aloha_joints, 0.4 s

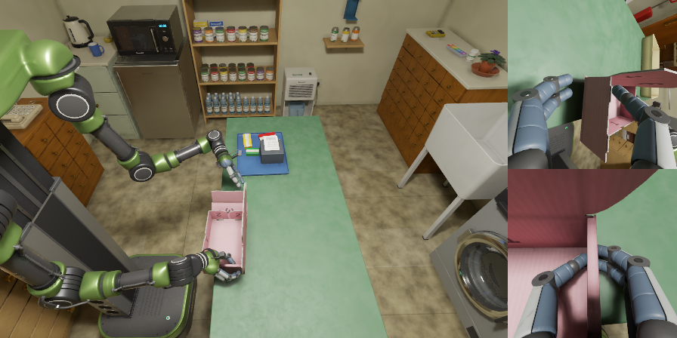R joints -9 -9 101 40 -50 64, 563 -109 868, 75 -6 -66, 1 -99 10, 6, tips 0 -13 143, 12 11 145, -12 9 145. L joints 28 8 89 88 -97 74, 571 239 968, 50 -60 -63, -2 -74 68, 58, tips 0 38 146, 12 -37 146, -12 -37 147. Torso joints 684. Base. Camera 643 -489 1870, 0 67 -74, 100 -1 -1
[0.488, 0.137, 1.546, 1.535, -1.687, 1.289, 0.46, 0.000, 0.038, 0.146, 0.012, -0.037, 0.146, -0.012, -0.037, 0.147, -0.165, -0.156, 1.757, 0.700, -0.881, 1.110, 0.04, 0.000, -0.013, 0.143, 0.012, 0.011, 0.145, -0.012, 0.009, 0.145, 0.684, 0.000, 0.000, 0.000]

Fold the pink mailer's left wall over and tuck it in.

[0.528, 0.169, 1.316, 1.590, -1.697, 1.105, 0.46, 0.000, 0.038, 0.146, 0.012, -0.038, 0.147, -0.012, -0.037, 0.147, -0.175, -0.159, 1.718, 0.718, -0.817, 1.067, 0.00, 0.000, -0.009, 0.142, 0.012, 0.006, 0.144, -0.012, 0.006, 0.144, 0.683, 0.000, 0.000, 0.000]
